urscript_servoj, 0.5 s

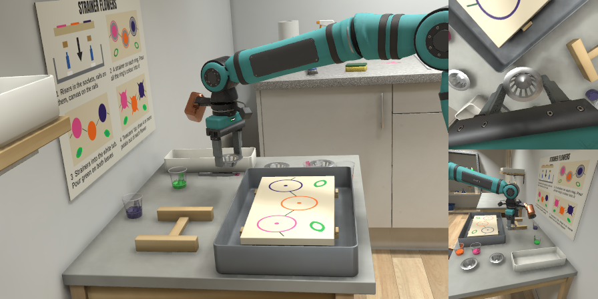R joints 27 10 93 0 77 6, 680 -312 112, 0 -1 -100, 53 85 -1, 73. Camera 543 1062 550, 10 -95 -29, -99 -8 -8
servoj([0.4654, 0.1705, 1.6275, -0.0062, 1.3380, 0.0999])
rq_move(85)

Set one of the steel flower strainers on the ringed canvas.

servoj([0.3180, 0.0108, 1.7710, -0.0004, 1.3589, 0.0165])
rq_move(99)
